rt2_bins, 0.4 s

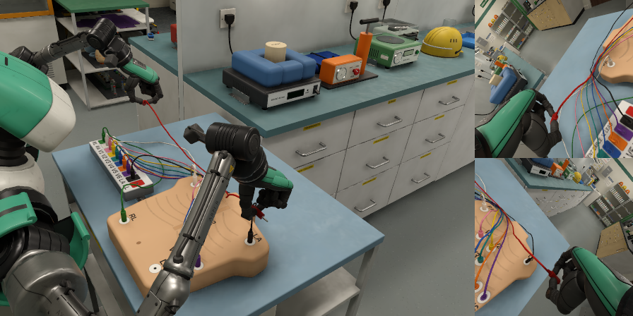R 470 -365 1038, -6 -7 -100, 96 25 -7, 0, tips 18 36 106, 19 57 108, 7 45 62, -10 43 56, -22 42 51. L 485 183 1044, -3 12 -99, -94 33 7, 1, tips 17 -35 106, 18 -58 108, 7 -45 62, -10 -43 56, -22 -42 50. Base. Camera 95 -792 1523, 51 68 -53, 82 -57 5

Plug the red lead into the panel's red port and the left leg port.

0 79 142 114 175 141 141 255 128 128 128 128 128 128 128 128 128 128 128 128 128 128 128 97 95 118 80 146 114 255 128 128 128 128 128 128 128 128 128 128 128 128 128 128 128 128 128 128
